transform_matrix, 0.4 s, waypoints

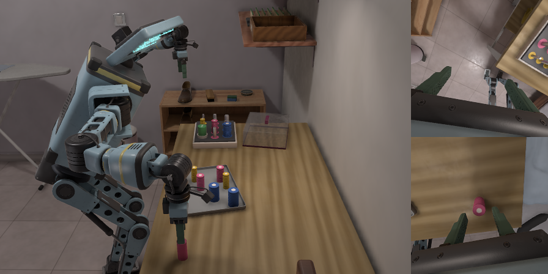R 211 -756 93, 1 0 -100, -23 -97 0, 51. L 436 345 244, 1 0 -100, 0 -100 0, 110. Base. Camera 78 -1683 828, 20 88 -42, 97 -24 -3
right matrix: 0.974 -0.226 0.005 0.211 -0.226 -0.974 0.003 -0.756 0.005 -0.004 -1.000 0.093; gripper: 0.051
left matrix: 1.000 -0.001 0.009 0.436 0.000 -1.000 -0.005 0.345 0.009 0.005 -1.000 0.244; gripper: 0.110
base: 0.000 0.000 0.000

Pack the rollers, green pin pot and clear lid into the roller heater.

right matrix: 0.974 -0.227 0.006 0.212 -0.227 -0.974 0.002 -0.756 0.005 -0.003 -1.000 0.050
left matrix: 1.000 0.000 0.009 0.437 0.000 -1.000 -0.005 0.345 0.009 0.005 -1.000 0.245
